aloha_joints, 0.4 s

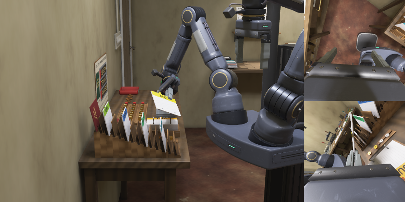R joints 47 16 -20 120 42 84 -108, 281 -312 183, 37 84 -39, 46 -53 -71, 3. L joints 19 -11 18 84 -17 105 -6, 302 326 444, 0 0 -100, 0 -100 0, 110. Torso joints 567. Base. Camera 981 1258 619, -35 -90 -25, -93 37 -1
[0.330, -0.183, 0.316, 1.466, -0.303, 1.832, -0.100, 1.00, 0.815, 0.286, -0.343, 2.086, 0.741, 1.466, -1.885, 0.03, 0.567, 0.000, 0.000, 0.000]

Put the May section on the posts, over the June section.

[0.330, -0.183, 0.316, 1.467, -0.303, 1.832, -0.100, 1.00, 0.979, 0.468, -0.431, 2.034, 0.846, 1.612, -1.752, 0.00, 0.567, 0.000, 0.000, 0.000]
